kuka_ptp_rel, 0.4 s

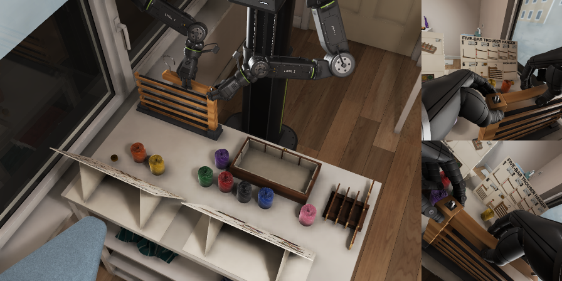R joints 92 35 -123 128 37 -74 106, 420 -106 254, -8 -7 -99, 100 2 -8, 17, tips 12 23 105, 20 53 105, 4 52 105, -8 36 47, -18 35 43. L joints 17 36 -54 121 15 -42 87, 419 -16 251, 0 -77 -64, -100 0 0, 23, tips 12 -20 104, 20 -56 106, 5 -56 105, -8 -34 48, -18 -34 43. Torso joints 939. Base. Camera 1435 551 1463, -53 -30 -79, -46 89 -4

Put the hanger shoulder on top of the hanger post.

R: PTP_REL {A1 0.00, A2 0.02, A3 0.00, A4 0.05, A5 -0.03, A6 -0.03, A7 0.02}
R: GRIP(20.3)
R: SET_thumb({thumb_x -0.4, thumb_y -23.3, thumb_z 7.2})
R: SET_index({index_x 0.9, index_y 11.1, index_z 3.1})
R: SET_middle({middle_x 0.0, middle_y 15.1, middle_z 6.9})
L: GRIP(26.2)
L: SET_thumb({thumb_x -1.1, thumb_y 23.2, thumb_z 7.0})
L: SET_index({index_x 1.1, index_y -13.2, index_z 2.9})
L: SET_middle({middle_x 0.8, middle_y -12.1, middle_z 4.0})
